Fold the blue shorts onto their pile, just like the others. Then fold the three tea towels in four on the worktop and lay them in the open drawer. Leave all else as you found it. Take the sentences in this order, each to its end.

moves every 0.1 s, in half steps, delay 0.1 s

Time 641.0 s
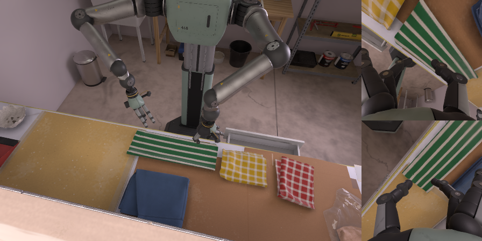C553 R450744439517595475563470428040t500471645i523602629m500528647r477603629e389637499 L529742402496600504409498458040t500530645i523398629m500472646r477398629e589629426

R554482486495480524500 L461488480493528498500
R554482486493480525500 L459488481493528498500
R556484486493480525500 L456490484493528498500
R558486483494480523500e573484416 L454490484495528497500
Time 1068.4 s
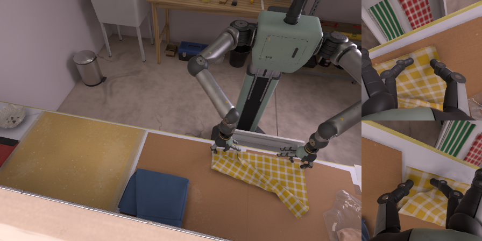C553 R559777406500600500598500521034t500473645i523603629m500525646r477602630e522673462 L660775387500600500579500439034t500527645i523398629m500475647r477398629e719670416

Rt500505500m500495500 Lt500495500m500505500
Rt500505500m500495500 Lt500495500m500505500
Rt500505500m500495500 Lt500495500m500505500
Rt500505500m500495500 Lt500495500m500505500
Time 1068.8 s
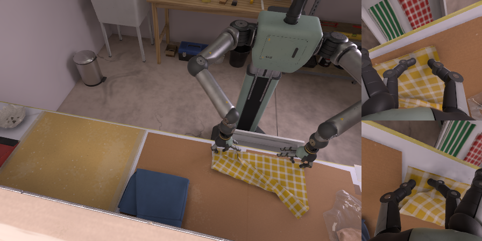C553 R559777406500600500598500521022t500479645i523603629m500518646r477602630e522673462 L660775387500600500579500439022t500521645i523398629m500481647r477398629e719670416

Rt500505500m500495500 Lt500495500m500505500
Rt500505500m500495500 Lt500495500m500505500
Rt500505500m500495500 Lt500495500m500505500
Rt500505500m500495500 Lt500495500m500505500
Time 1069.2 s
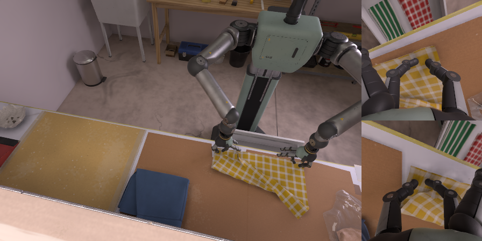C553 R559777406500600500598500521012t500484645i523603629m500514646r477602630e522673462 L660775387500600500579500439012t500516645i523398629m500486647r477398629e719670416

Rt500505500m500495500 Lt500495500m500505500
Rt500505500m500495500 Lt500495500m500505500
Rt500505500m500495500 Lt500495500m500505500
Rt500505500m500495500 Lt500495500m500505500
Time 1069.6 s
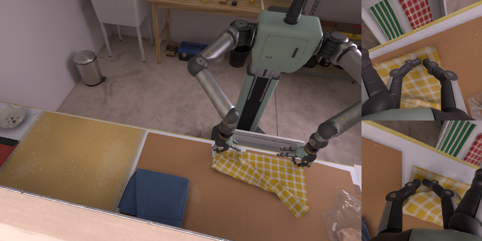C553 R559777406500600500598500521000t500490645i523603629m500507647r477602630e522673462 L660775387500600500579500439000t500510645i523398629m500493647r477398629e719670416

Rt500505500m500495500 Lt500496499i500500501m500506498r500500501
Rt500505500m500494500 Lt500489495i500504503m500517492r500503502
Rt500506499m500494499 Lt500494497i500506505m500510495r500506505
Rt500503499m500495498 Lt500496499i500508507m500506498r500506505
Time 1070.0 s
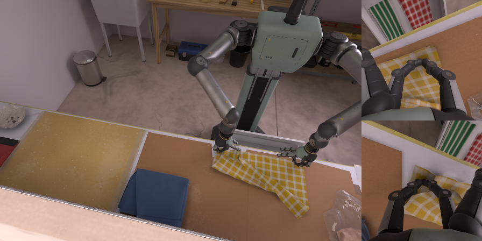C553 R559776406500600500598500521000t500492646i523603629m500506648r477602630e522673462 L660775387500600500579500439000t500508645i523400632m500495647r477400631e719670416

Rt500512494i500497503m500482490r500499501 Li500503502m500505498r500505504
Rt500521489i500494505m500469481r500496503 Lt500497499i500499499r500505504
Rt500526485i500494505m500463474r500493506 Lt500497498r500506504
Rt500525485i500494505r500493505 Li500501501
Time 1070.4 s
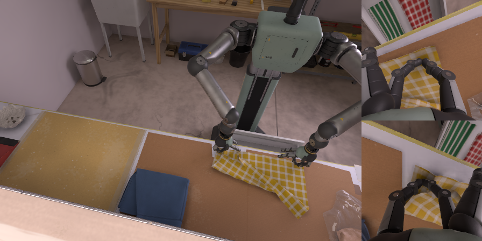C553 R559776406500600500598500521000t500494645i523599632m500505648r477599632e522673462 L660775387500600500579500439000t500508645i523406636m500494647r477406636e719670416

Ri500494505r500494505 Lr500503502
Ri500493505r500493505 Li500502501
Ri500493505r500493504 Li500498499m500505498
Ri500495504r500495503 Li500498498
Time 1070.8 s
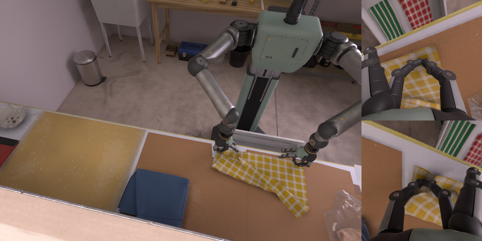C553 R559777406500600500598500521000t500494645i523592638m500505648r477591638e522673462 L660775387500600500579500439000t500508645i523407637m500494647r477409638e719670416

Ri500495503r500495503 Li500501500
Ri500498501r500493504 Lm500504498
Ri500501500r500494503 Li500503502
Lt500497499
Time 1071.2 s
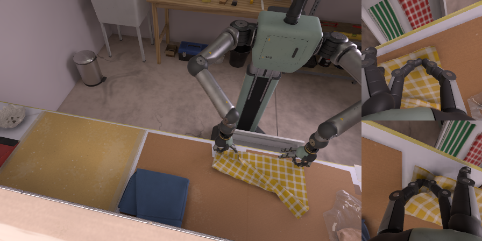C553 R559777406500600500598500521000t500494645i523584643m500505648r477584643e522673462 L660775387500600500579500439000t500508645i523408637m500494647r477410638e719670416

Rr500497501
Ri500501499r500497501
Ri500498501r500497501
Ri500496502 Lt500498498
Ri500496502
Ri500496502
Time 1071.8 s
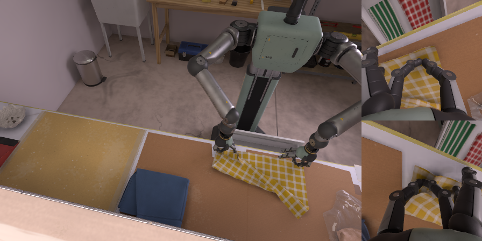C553 R559776406500600500598500521000t500494645i523585642m500505648r477578645e522673462 L660775387500600500579500439000t500509644i523409638m500494647r477410638e719670416

Ri500496502
Ri500496502
hold
Ri500497501
hold
Ri500498501
hold
Lm500503498
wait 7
Rt500519488i500502499m500467478r500502499 Lt500501500i500499499m500501500r500499499
Rt500502496i500512493m500489491r500511495 Lt500511501i500495496m500489501r500494496
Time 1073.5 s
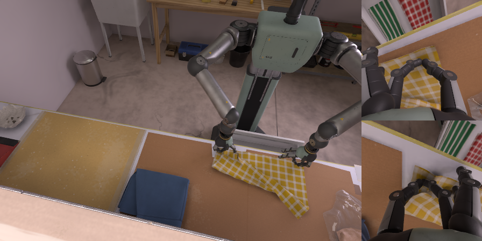C553 R559776406500600500598500521000t500494645i523578645m500505648r477578645e522673462 L660775387500600500579500439000t500509644i523409638m500494646r477410638e719670416

Rt500486499i500516491m500516498r500516491 Lt500521501i500490493m500477501r500490493
Rt500474500i500520487m500526499r500518489 Lt500524500i500491493m500474500r500491493
Ri500514490r500513491 Li500493494m500482500r500493494
Ri500509492r500510492 Lt500510500i500498498
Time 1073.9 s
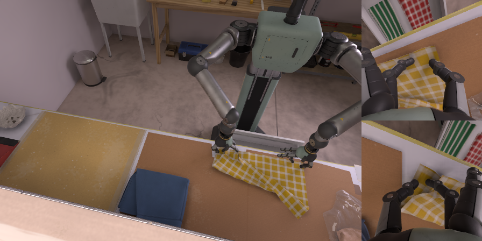C553 R559777406500600500598500521024t500479645i523596635m500521646r477595635e522673462 L660775387500600500579500439037t500528645i523400631m500473647r477401632e719670416

Lt500504500i500496496
Lt500501500i500496496m500499500
hold
Lm500501500
Lt500499500
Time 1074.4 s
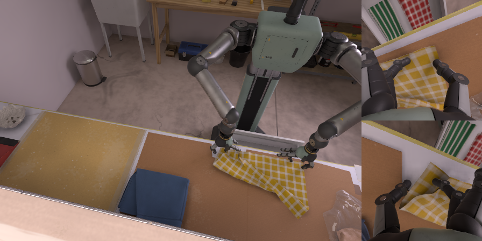C553 R559777406500600500598500521045t500467645i523602629m500531646r477601631e522673462 L660775387500600500579500439047t500533645i523401633m500469647r477398629e719670416

hold
hold
Li500496496
hold
hold
hold
Li500496496
hold
hold
hold
Li500496496
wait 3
Li500496496
hold
Li500494494
hold
hold
R501500502499500502500 L501500502498500499500i500496496
R502500501499500504500 L499502502497500497500
R504502501499500504500 L497502503496500495500
R504502501499500504500m500501501 L499502502
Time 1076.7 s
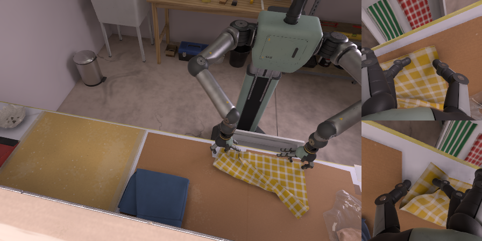C553 R559777406498600499598502521045t500467645i523602629m500530646r477601631e523673462 L659776387501600499579499439047t500533645i523401633m500469647r477398629e718670416

R502502501499500504500 L499502502497500497500
R502502501499500504500 Li500496496
R501504502
Rm500503501
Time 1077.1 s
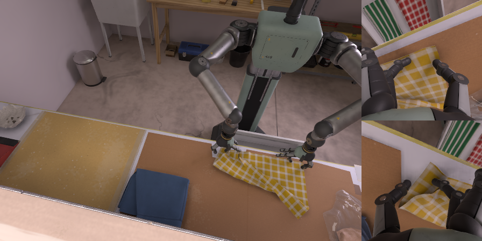C553 R560777406496600499598504521044t500467645i523602629m500529646r477601631e524673461 L659776387504600497579496439046t500533645i523402633m500469647r477398629e717670415

hold
Li500496496
Rt500503500m500498501 Lt500497500m500503500
Rt500505500m500496501 Lt500495500m500505500
R499502502
Rt500505500m500496500 Lt500495500m500505500
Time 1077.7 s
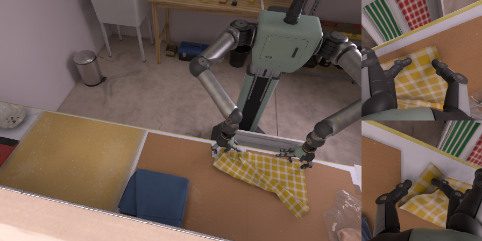C553 R560777406496600499598504522038t500471645i523602629m500527646r477601631e524673461 L659776387503600497579496439041t500530645i523402633m500472646r477398629e716670415

Rt500505500m500496500 Lt500495500m500505500
Rt500505500m500496500 Lt500495500
Rt500505500m500496501 Lt500495500m500505500
Rt500505500m500497501 Lt500495500m500504500
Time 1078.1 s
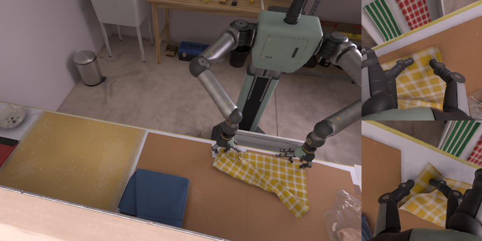C553 R560777406496600499598505521028t500476645i523602629m500522646r477601631e524673461 L659776387504600497579496439031t500524645i523402633m500476646r477398629e716670415

Rt500505500m500497501 Lt500495500m500504500
Rt500504500m500496500 Lt500495500m500504500
Rt500504500m500496500 Lt500495500m500504500
Rt500504500m500496500 Lt500495500m500504500
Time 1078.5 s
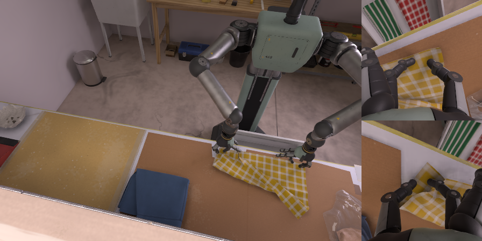C553 R560777406496600499598505521020t500480645i523602629m500519646r477601631e524673461 L659776387504600497579496439023t500520645i523402633m500479646r477398629e716670415

Rt500504500m500496500 Lt500495500m500504500
Rt500504500 Lt500495500m500504500
Rt500504500m500497501 Lt500495500m500504500
Rt500504500m500497501 Lt500495500m500504500
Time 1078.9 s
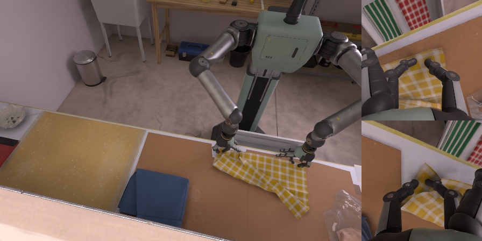C553 R560777406495600499598505521011t500485645i523602629m500514646r477601631e524673461 L659776387504600497579496439013t500514645i523402633m500483646r477398629e717670415

Rt500504500m500497501 Lt500495500m500504500
Rt500504500m500496500 Lt500495500m500504500
R501502502t500504500m500496500 Lt500495500m500504500
Rt500504500m500496500 Lt500495500m500504500
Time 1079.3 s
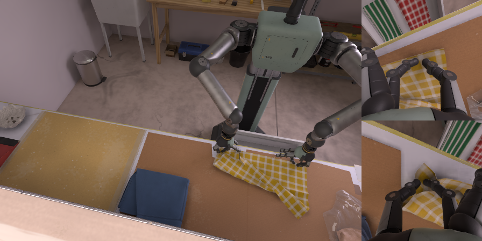C553 R560777406495600499598505521003t500489645i523602629m500510646r477601631e524673461 L659776387504600497579496439005t500509645i523402633m500486646r477398629e717670415

Rt500504500m500497501 Lt500495500m500504500
Rt500504500m500496500 Lt500495500m500505500
Rt500505500m500496500 Lm500505500
Rm500495500 Lm500505500
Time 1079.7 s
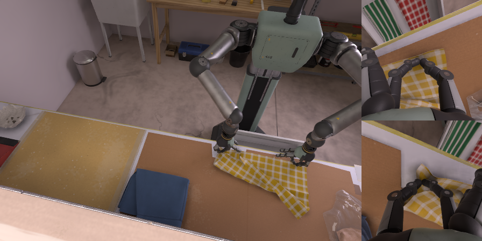C553 R560777406495600499598505521000t500491645i523602629m500507647r477601631e524673461 L659776387504600497579495439000t500504645i523402633m500490647r477398629e716670415

Rt500502499m500498499 Lm500506500
Rt500511495i500499501m500485493r500500499 Lm500507499
Rt500519490i500497503m500473484r500497502 Lm500508499
Rt500524485i500495504m500465476r500494505 Lm500509499
Ri500494505r500494504
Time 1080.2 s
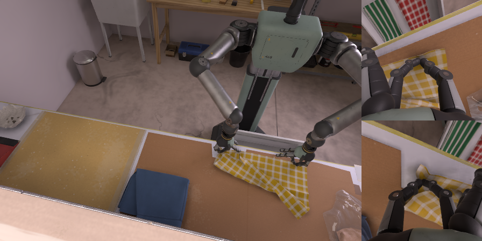C553 R560777406495600499598505521000t500494645i523601630m500506647r477598633e525673461 L659776387504600497579496439000t500505646i523402633m500491648r477398629e716670415

Rt500523486i500494505r500496503 Lt500488494i500497497m500517491r500502502
Ri500494505r500497502 Lt500479489i500499500m500530482r500505504
Ri500493505r500499501 Lt500473484i500503502m500538473r500506505
Ri500493504 Lt500474484i500505504r500506505
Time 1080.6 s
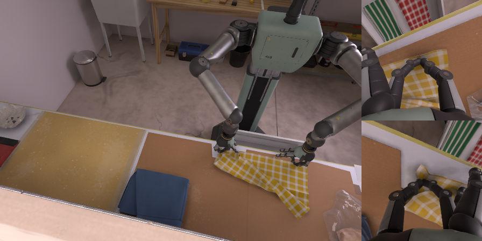C553 R560777406495600499598505521000t500495644i523595635m500506646r477589640e525673461 L659776387504600497579496439000t500504646i523403634m500493648r477399631e716670415

Ri500493504 Li500506505r500506505
Ri500493504 Li500507505r500507505
Ri500493504 Li500505503r500507505
Ri500493503 Li500503502r500507504
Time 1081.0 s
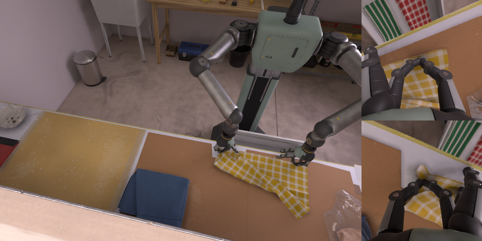C553 R560777406495600499598505521000t500495644i523586641m500506646r477589640e525673461 L659776387504600497579496439000t500503645i523409638m500493648r477407637e716670415

Ri500494503 Li500504502r500507504
Ri500496502 Li500504503r500507504
Lr500507504
Lr500506503
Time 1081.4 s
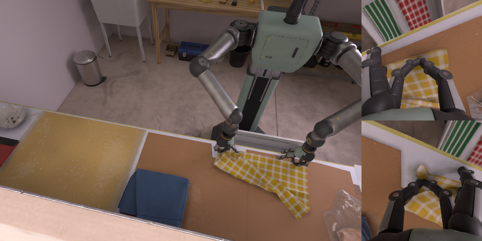C553 R560777406495600499598505521000t500495644i523579644m500506646r477589640e525673461 L659776387504600497579496439000t500503645i523414641m500493648r477415642e716670415

Li500498498
Li500497498r500503501
Lr500502501
hold
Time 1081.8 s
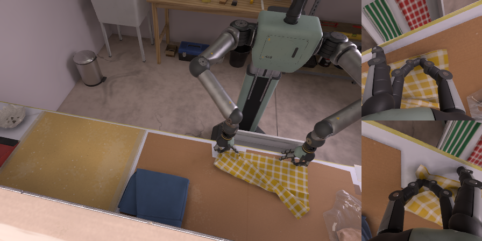C553 R560777406495600499598505521000t500495644i523578645m500506646r477589640e525673461 L659776387504600497579496439000t500503645i523414642m500493648r477422645e716670415

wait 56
R499496502 L502494501
R499488502 L502484501501500502500
R501482502 L503480497503500503500
R501476504501500496500 L508484491503500503500
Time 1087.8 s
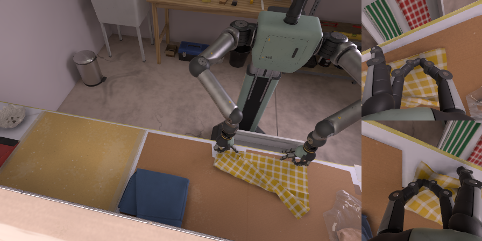C553 R560775406495600499598505521000t500495644i523578645m500506647r477589640e524672461 L659774387503600498579497439000t500503645i523414642m500493648r477422645e717669416

R501474502502500491500 L515490481
R498474501501500489500 L521494473t500503500i500496497m500503499r500497498
R496478501503500489500 L519500480t500504500i500491493m500502499r500488493
R497480503504500491500 L510502493t500504499i500488491m500502499r500483490
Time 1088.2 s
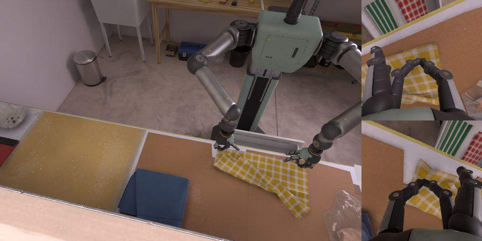C553 R560770406502600500598499521000t500495644i523578645m500506647r477589640e522670463 L663772382502600499579498439000t500505646i523413642m500492648r477421644e719668416

R499488502500500494500 L504502501i500487490m500503498r500483489
Rt500517490i500493503m500472483r500496502 Lt500498498m500505497r500489492
Rt500510494m500482490r500494504 Lt500493496m500512494r500495497
Rt500503498i500493503m500491496r500493504 Lt500496498i500499499m500506497r500504503
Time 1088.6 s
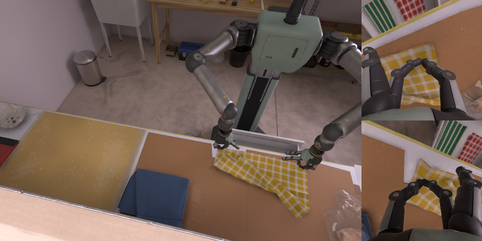C553 R559768406506600501597494522000t500494644i523574647m500506647r477586642e520669465 L664773381502600499579498439000t500507645i523404635m500494647r477402633e720668416

Rt500501499i500501500m500496498r500498501 L501498502
Rt500501498i500509496m500497498r500505497 Lr500505503
R501498502i500513494 Lt500501500m500502499r500500501
Ri500513494r500507495 Lt500513501m500489501r500495497
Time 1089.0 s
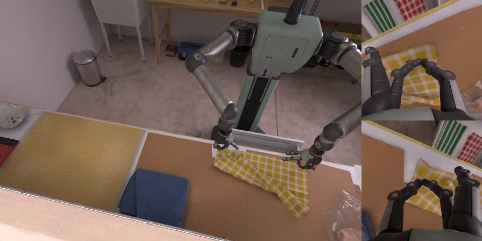C553 R559769406505600501597494522000t500492644i523577646m500506647r477586642e520669465 L664773381502600499579498439000t500507644i523407637m500493647r477407637e720668416

Rt500502499i500510495r500507495 Lt500526501i500490491m500475501r500492494
Ri500506496 Lt500525500m500471500r500493494
Ri500504497r500507495 Lt500521499m500479499
Li500493494m500490499r500496496
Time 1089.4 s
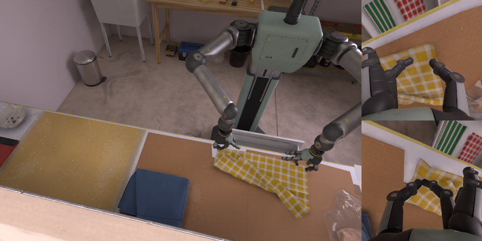C553 R559768406505600501597494522000t500492644i523588640m500506646r477591638e520669465 L664773381502600499579498439041t500529645i523403634m500470648r477401632e720668416

Li500493494
Rt500502499 Lt500503500i500496496
Lr500497498
hold
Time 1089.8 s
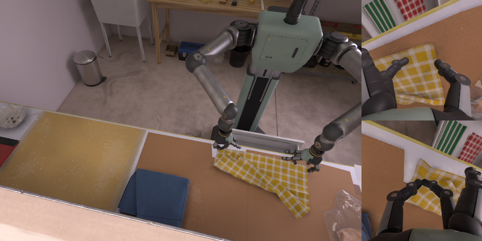C553 R559768406505600501597495522000t500492644i523590638m500506646r477596635e520669465 L664773381502600499579498439055t500537645i523398629m500464647r477400632e720668416

Lt500499500m500501499r500497497
hold
Lm500501500r500499499
Rm500497499
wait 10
R503498503501502502500t500499500i500502499m500500499r500501499 L499498502501498502500
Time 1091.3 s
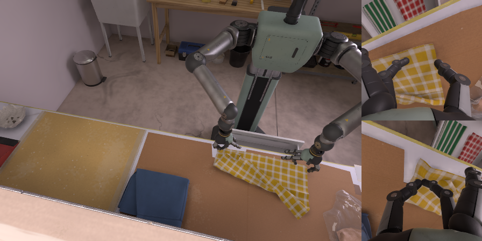C553 R559768406505600501597495522000t500492644i523590638m500506646r477596635e520669465 L664773381502600499579498439054t500537645i523397629m500465647r477397629e720668416

R506500505501504502500t500487501i500506496m500512501r500503497 L499498502501496502500
R509500504499508502500t500475501i500510493m500525501r500504497 L499498504501496502500
R512502505499510504500t500473500i500510492m500527501r500505496 L497498505501494502500
R512502507499510504500t500481500m500519500 L495498506501494502500
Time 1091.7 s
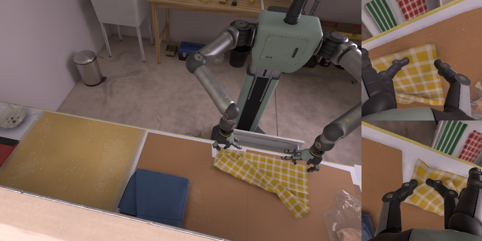C553 R561769406504600500598496517026t500478645i523598633m500522647r477596635e520670464 L663773382500600500581500441054t500537645i523397629m500465647r477397629e720669416

R512502507499510504500m500509499r500504497 L497500505502494501500
R512502505499510504500t500496500r500504496e513498488 L497500505502494501500
R509504504499510504500t500499500m500500499 L497498503501494502500
R507504504499510502500m500499500r500504496 L497498503501496502500
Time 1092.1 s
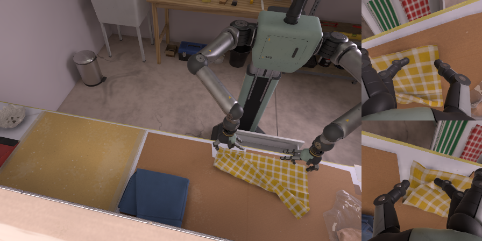C553 R563770407500600500600500510053t500464645i523602629m500535647r477599632e522670463 L662773382499600501583501445054t500537645i523397629m500465647r477397629e720669416

R508504506501508502500r500503498
R508506506501508502500t500501500 L499498504
R507506504501508502500m500499500r500503497 L499498504
R506506505501506502500 L499500504
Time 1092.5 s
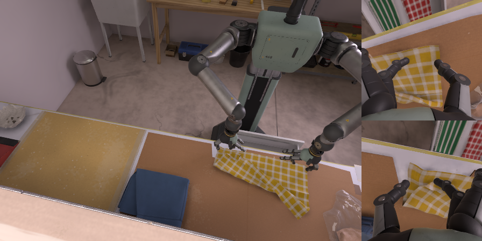C553 R565771408499600500600501502052t500464645i523602629m500534647r477601630e524671461 L662773383499600501584502446054t500537645i523397629m500465647r477397629e720670416

R505506503499506502500
R503506503
R501504504500502500500
R501500504500502500500
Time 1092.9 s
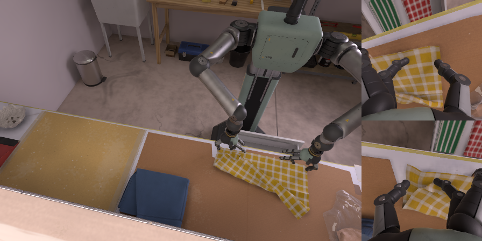C553 R565773408497600500600503499051t500465645i523602629m500533647r477603629e525672461 L662773383499600501584502446054t500537645i523397629m500465647r477397629e720670416

hold
R501498502 L501500502
hold
hold
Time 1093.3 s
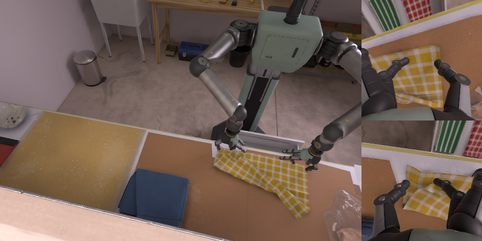C553 R566773408497600500600503499051t500465645i523602629m500533647r477603629e525672461 L662774383499600501584502446054t500537645i523397629m500465647r477397629e720670416

hold
R501502502 L501500502
R501506502 L501502502
R499508502 L501506502
R499510502 L499508502
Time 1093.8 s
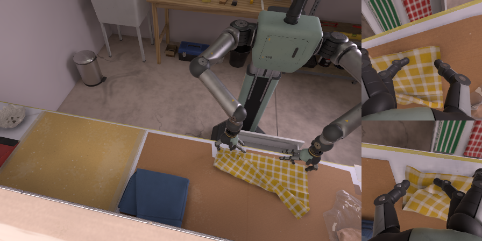C553 R566774408497600500600503499051t500465645i523602629m500533647r477603629e525673460 L662774383499600501584502446054t500537645i523397629m500465647r477397629e720670416

R501512502 L499508504
R501510504 L501508504
R501508504 L501506504e491498496
R501506502 L501504502
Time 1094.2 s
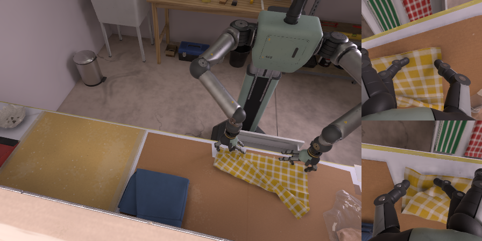C553 R565777408497600500600503499051t500465645i523602629m500533646r477603629e525674460 L662776383499600501584502446054t500537645i523397629m500465647r477397629e720671416

hold
R499504502 L501502502
Rm500501501
Lt500500501
Rt500502500m500499501 Lt500499501m500502500
Rt500505500m500496501 Lt500495500m500505500
hold
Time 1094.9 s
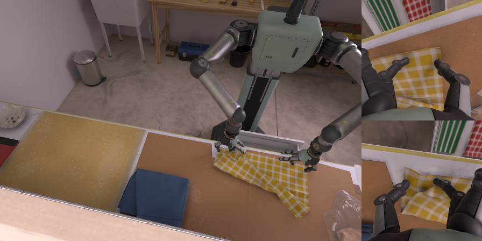C553 R566777408498600500600502499049t500465645i523602629m500532646r477603629e525674460 L662776383499600501584502446053t500536645i523397629m500466647r477397629e719670416

Rt500505500m500496501 Lt500495500m500505500
Rt500505500m500496500 Lt500495500m500505500
Rt500505500m500495500 Lt500495500m500505500
Rt500505500 Lt500495500m500505500
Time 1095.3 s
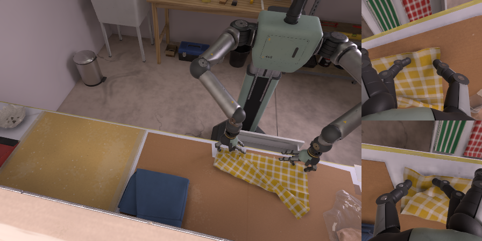C553 R566777408498600500600502499041t500471645i523602629m500530646r477603629e525675460 L662776383499600501584502446045t500533645i523397629m500470647r477397629e719670416

Rt500505500 Lt500495500m500506500
Rt500505500 Lt500495500
Rt500505500m500496501 Lt500495500m500506500
Rt500505500 Lt500495500m500507499
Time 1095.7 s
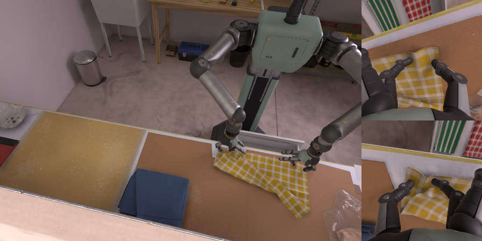C553 R566777408498600500600502499036t500476645i523602629m500529646r477603629e525675460 L662776383499600501584502446040t500530645i523397629m500473647r477397629e719670416

Rt500505500m500501500 Lt500495500
Rt500505500m500501500 Lt500495500m500507499
Rt500505500 Lt500495500m500506500
Rt500505500 Lt500495500
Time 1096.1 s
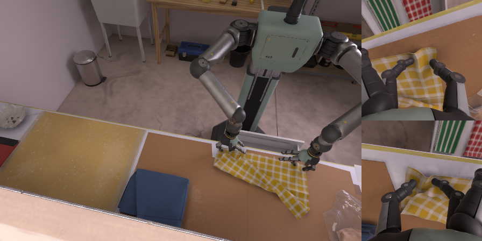C553 R566777408498600500600502499031t500481645i523602629m500529646r477603629e525675460 L662776383499600501584502446032t500526645i523397629m500476647r477397629e719670416

Rt500505500 Lt500495500m500507499
Rt500505500m500500501 Lt500495500m500507499
Rt500505500 Lt500495500m500502499
Rt500505500 L502504501t500495500
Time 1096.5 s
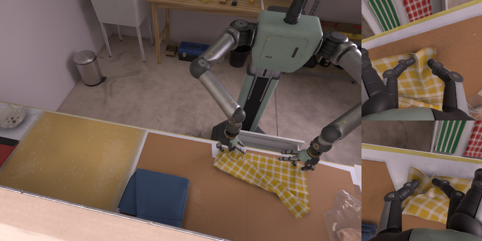C553 R566777408498600500600502499026t500486645i523602629m500530646r477603629e525674460 L661776383498600501584502446025t500521645i523397629m500478647r477397629e719670416

Rt500505500 Lt500495500
Rt500505500 Lt500495500
Rt500505500 Lt500495500m500502500
Rt500505500 Lt500495500
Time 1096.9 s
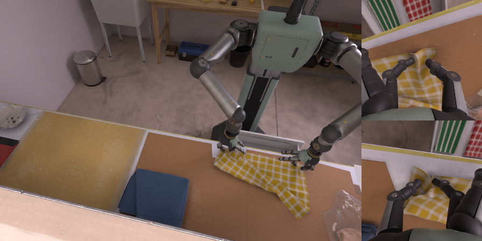C553 R566777408498600500600502499021t500491645i523602629m500530646r477603629e525674460 L662776383499600501584502446022t500517645i523397629m500477647r477397629e719670416

Rt500505500 Lt500495500
Rt500504498m500492499r500499501 Lt500495500
Rt500512493i500496503m500478494r500495504 Lt500495500
Rt500519488i500494505m500465487r500494505 Lt500495500
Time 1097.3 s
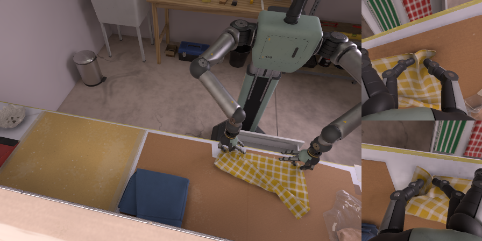C553 R566777408498600500600502499013t500497644i523602629m500528646r477602629e525675460 L662776383499600501584502446017t500512645i523397629m500477647r477397629e719670416

Rt500519488i500494505m500467485r500494505 Lt500495500
Rt500517490i500494505m500470487r500494505 Lt500494500m500502499
Ri500494505r500494505 Lt500494500
Ri500493504r500493505 Lt500494499
